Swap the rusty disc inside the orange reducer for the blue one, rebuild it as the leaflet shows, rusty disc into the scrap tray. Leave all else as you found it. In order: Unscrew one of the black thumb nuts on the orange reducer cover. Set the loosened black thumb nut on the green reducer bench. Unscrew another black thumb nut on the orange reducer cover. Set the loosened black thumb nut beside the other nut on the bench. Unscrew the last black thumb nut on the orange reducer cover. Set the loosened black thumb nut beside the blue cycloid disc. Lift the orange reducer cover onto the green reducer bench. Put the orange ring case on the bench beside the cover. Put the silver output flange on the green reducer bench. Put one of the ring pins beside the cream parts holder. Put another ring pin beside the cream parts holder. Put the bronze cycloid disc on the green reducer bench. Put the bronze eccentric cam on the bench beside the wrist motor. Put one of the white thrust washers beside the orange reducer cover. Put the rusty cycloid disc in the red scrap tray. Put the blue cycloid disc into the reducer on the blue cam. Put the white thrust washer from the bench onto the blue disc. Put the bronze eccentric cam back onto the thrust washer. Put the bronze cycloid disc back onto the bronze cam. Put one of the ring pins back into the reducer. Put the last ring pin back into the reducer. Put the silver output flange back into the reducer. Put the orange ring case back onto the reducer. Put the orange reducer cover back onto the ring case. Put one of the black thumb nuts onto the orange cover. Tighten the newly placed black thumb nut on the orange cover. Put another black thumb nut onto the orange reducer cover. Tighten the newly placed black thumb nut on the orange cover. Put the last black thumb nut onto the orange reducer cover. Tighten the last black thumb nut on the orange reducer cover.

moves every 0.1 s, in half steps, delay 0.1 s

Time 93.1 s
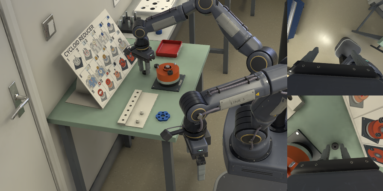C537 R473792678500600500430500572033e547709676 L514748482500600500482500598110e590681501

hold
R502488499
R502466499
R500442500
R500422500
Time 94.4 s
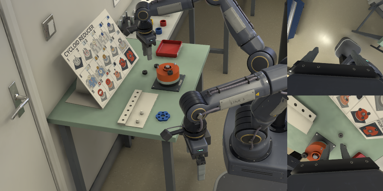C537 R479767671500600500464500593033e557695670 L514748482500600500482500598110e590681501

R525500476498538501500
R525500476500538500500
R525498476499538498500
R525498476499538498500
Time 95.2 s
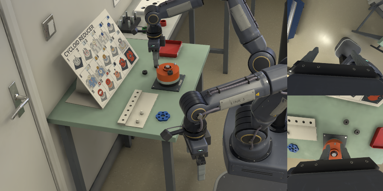C537 R489767660500600500520500598033e565688665 L514748482500600500482500598110e590681501

R527498475500538500500
R525498476500538500500
R525498476498538501500
R525498476498536501500
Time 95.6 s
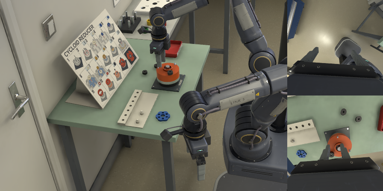C537 R494767655500600500548500588033e569684662 L514748482500600500482500598110e590681501

R525498476500536500500
R525498476500538500500
R525500476500538500500
R522498479500534500500
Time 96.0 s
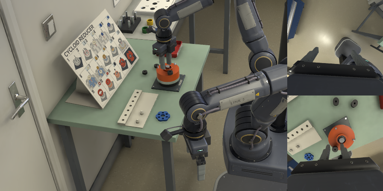C537 R500767649500600500573500569033e572682660 L514748482500600500482500598110e590681501

R519498482500528500500
R515500488500520500500
R508500493500512500500
hold
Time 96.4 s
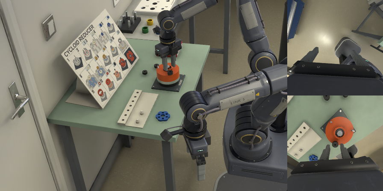C537 R502768647500600500581500559033e574680658 L514748482500600500482500598110e590681501

R502498499
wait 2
R502512499
R502526499
R503528501
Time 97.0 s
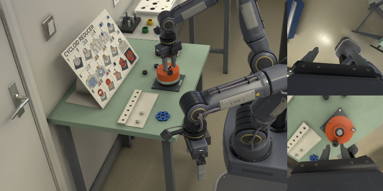C537 R502769646500600500581500559033e573681658 L514748482500600500482500598110e590681501

R503522501
R503514501
R502504499498500501500
hold
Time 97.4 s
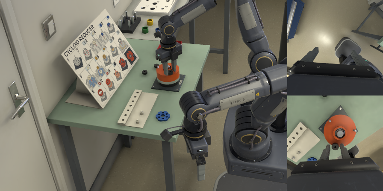C537 R502774646500600500581500558033e572681659 L514748482500600500482500598110e590681501

R502498499500500500479
hold
hold
hold
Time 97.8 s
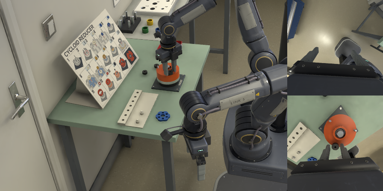C537 R502773646500600500581500558033e572681659 L514748482500600500482500598110e590681501

hold
hold
hold
hold
R500498500500458500500
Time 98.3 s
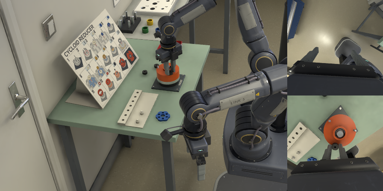C537 R502773646500600500581500558023e572681659 L514748482500600500482500598110e590681501

R500498500500416500500
R500498500498400501500
R500498500498396501500
R500498500498396501500
